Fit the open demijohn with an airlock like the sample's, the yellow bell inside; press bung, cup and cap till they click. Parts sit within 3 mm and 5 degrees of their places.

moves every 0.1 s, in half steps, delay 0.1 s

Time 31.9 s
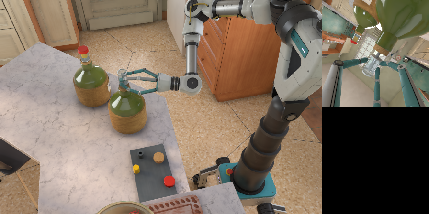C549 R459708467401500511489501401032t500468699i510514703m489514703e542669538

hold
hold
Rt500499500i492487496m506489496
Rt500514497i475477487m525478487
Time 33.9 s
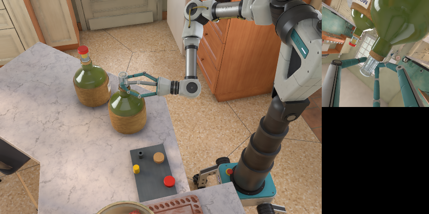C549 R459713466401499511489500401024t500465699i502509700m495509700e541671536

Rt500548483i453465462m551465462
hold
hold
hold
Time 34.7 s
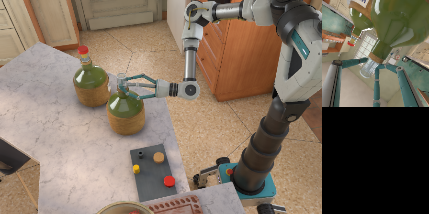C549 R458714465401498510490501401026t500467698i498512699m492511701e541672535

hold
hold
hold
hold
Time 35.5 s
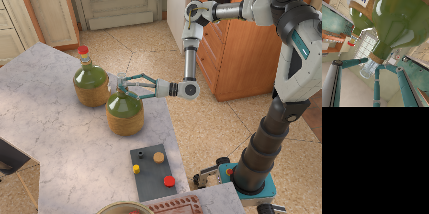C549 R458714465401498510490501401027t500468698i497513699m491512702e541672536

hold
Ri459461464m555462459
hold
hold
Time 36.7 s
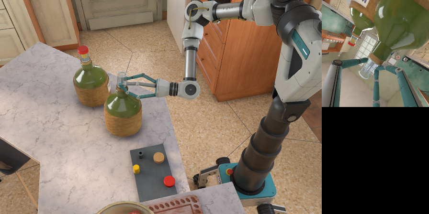C549 R458714465401498510490501401029t500468698i493512698m488511702e541672536

hold
hold
hold
hold
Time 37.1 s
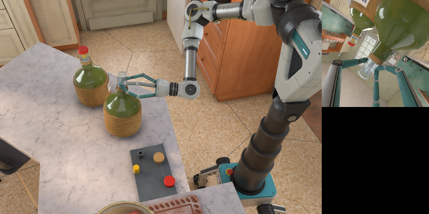C549 R458714465401498510490501401029t500468698i492512698m488511702e541672536

hold
hold
hold
hold
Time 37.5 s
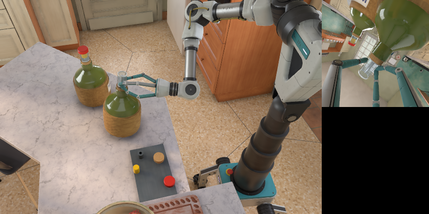C549 R458714465401498511489501401029t500468698i492512698m487511702e541672536

hold
hold
hold
hold
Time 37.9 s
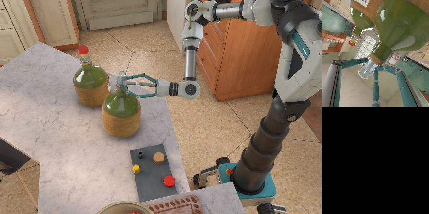C549 R458714465401498511489501401030t500468698i491512697m486511702e541672536

hold
hold
hold
hold
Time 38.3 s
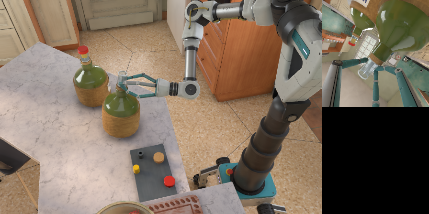C549 R458714465401498511489501401030t500468698i491512697m486510702e541672536

hold
hold
hold
hold
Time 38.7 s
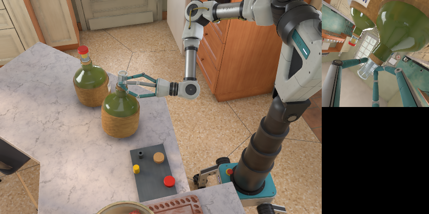C549 R458714466401498511489501401031t500468698i490511697m485510702e541672536

hold
hold
hold
hold
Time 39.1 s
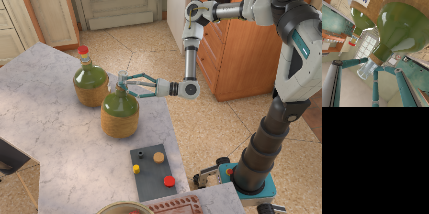C549 R458714466401497511489501401031t500468698i490511697m485510703e541672536

hold
hold
hold
hold
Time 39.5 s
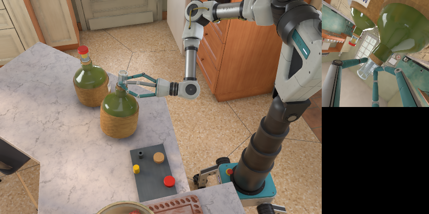C549 R458714466401497511489501401031t500468698i489511697m484510703e541672536

hold
hold
hold
Ri467463467m562464458
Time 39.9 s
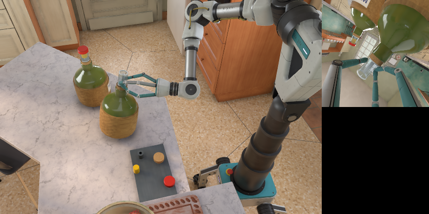C549 R458714466401497511489501401032t500468698i489511697m484509703e541672536

hold
hold
hold
hold
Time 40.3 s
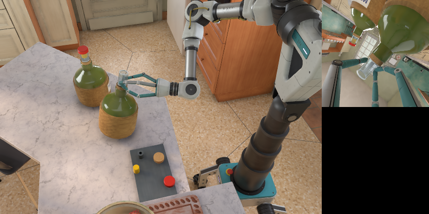C549 R458714466401497511489501401032t500468698i488511697m483509703e541672536

hold
hold
hold
hold
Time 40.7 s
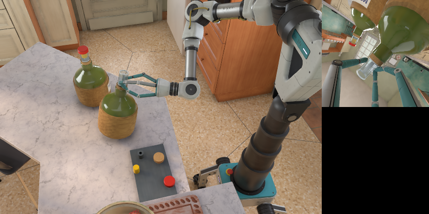C549 R458714466401498511489501401032t500468698i488510696m483509703e541672536

hold
hold
hold
hold
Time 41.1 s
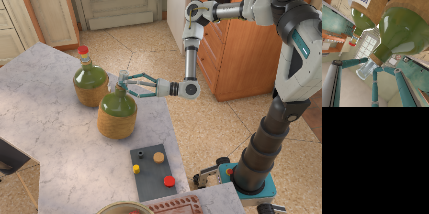C549 R458714466401498511489501401033t500468698i487510696m483509703e541672536

hold
hold
hold
hold
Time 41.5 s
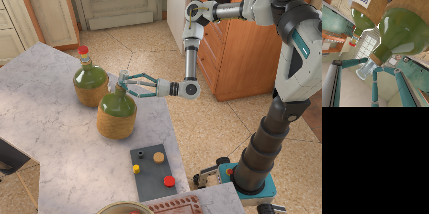C549 R458714466401498511489501401033t500468698i487510696m482508703e541672536

hold
hold
hold
hold
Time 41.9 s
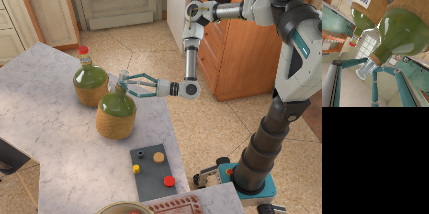C549 R459714466401498511489501401033t500468698i486510696m482508703e541672536

hold
hold
hold
hold
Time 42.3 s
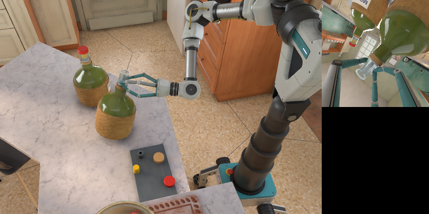C549 R459714466401498511489501401034t500467698i486510696m481508703e541673536

hold
hold
hold
hold
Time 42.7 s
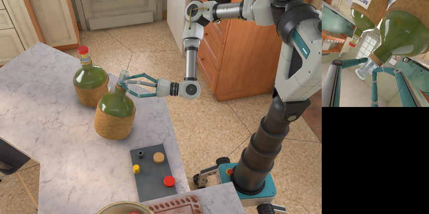C549 R459714466401498511489501401034t500467698i485509695m481507703e541673536

hold
Ri471465470
hold
hold
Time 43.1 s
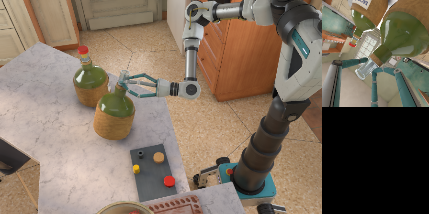C549 R459715466401498511489501401035t500467698i485509695m481507703e541673536

hold
hold
hold
hold
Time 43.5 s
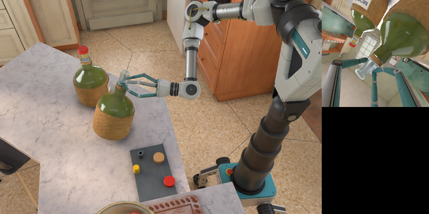C549 R459715466401498511489501401035t500467698i484509694m480507703e541673535

hold
hold
hold
hold
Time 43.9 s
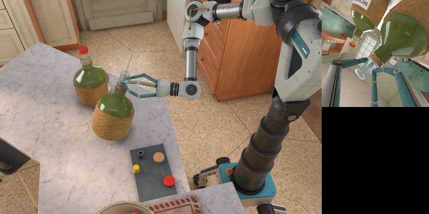C549 R459715466401498511489501401035t500467698i484509694m480507703e541673535

hold
hold
hold
hold
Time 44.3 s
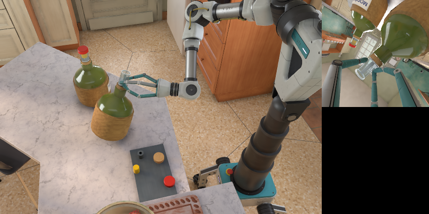C549 R459715467401498511489501401035t500467698i484509694m480507703e542673535

hold
hold
hold
hold
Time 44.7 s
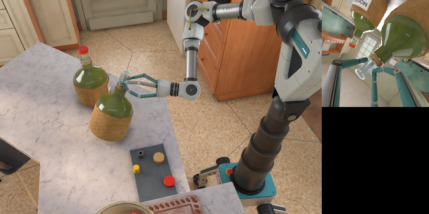C549 R459716467401499511488501401035t500467698i484509694m480507703e542673535

hold
hold
hold
hold
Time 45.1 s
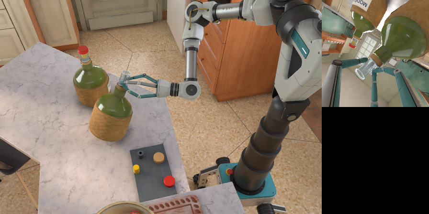C549 R459716467401499511489501401035t500467698i484509694m480507703e542673535

hold
hold
hold
hold
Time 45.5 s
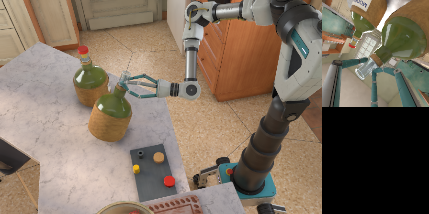C549 R459716467401499511489501401035t500467698i484509694m480507703e542673535

hold
R496498488
R486490480
R476486470
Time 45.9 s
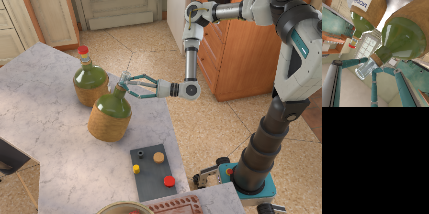C549 R459716466401499511489501401035t500467698i484509694m480507703e542673535

R470486464e480492474
R468488462
R468488460
R468492462
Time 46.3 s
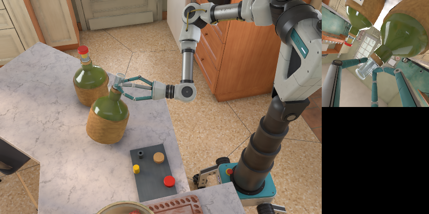C549 R453714461401500511489501401034t500468698i485509694m481508703e538672531

R468494462
R468496462
R468498462m563464458
R468500462e482502462
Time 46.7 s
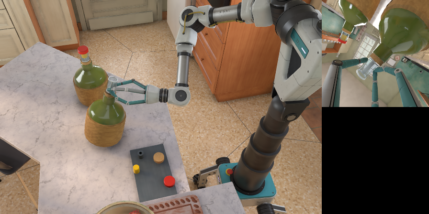C549 R447713455401500511489501401033t500468698i487510695m483509703e535673525

R468500462e482500462
R470502464i468464469m560462459
R476502468
R486502480
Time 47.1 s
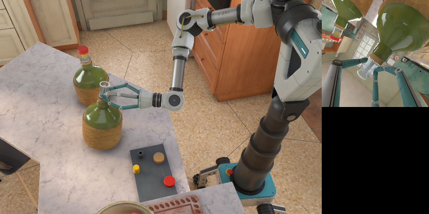C549 R440713448401500511489502401031t500468698i489511696m485509703e532673518

Ri466464468m557461460
hold
hold
Rm556460460
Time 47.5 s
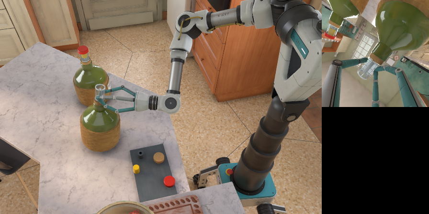C549 R437714445401500511489502401031t500468698i490511696m486510703e531673515

hold
hold
Ri465464467m556459459
hold
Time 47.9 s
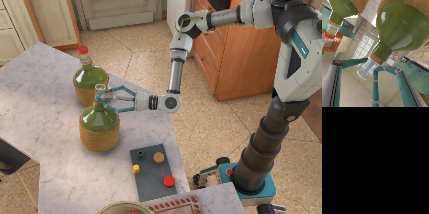C549 R437713445401500511489502401031t500468698i489511696m485509703e531673515

hold
hold
Rt501545484m556458459
hold
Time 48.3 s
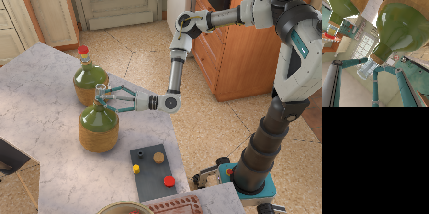C549 R437713445401500511489502401031t500467698i489511695m485509703e531673515

hold
hold
hold
Rt501545484i466465469m555458460
